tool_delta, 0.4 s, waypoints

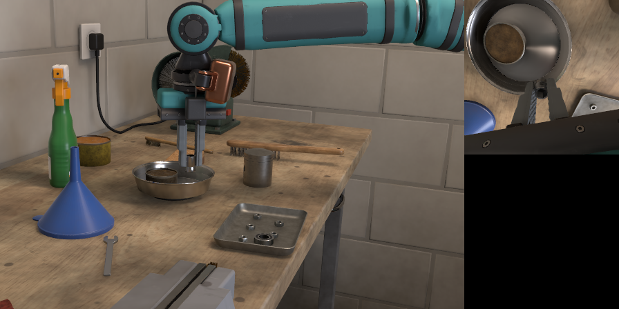R -62 266 999, 0 100 0, 97 0 25, 16. Camera 345, 1 25 97, 100 -4 0

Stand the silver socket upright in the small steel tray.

R394612501500499536484
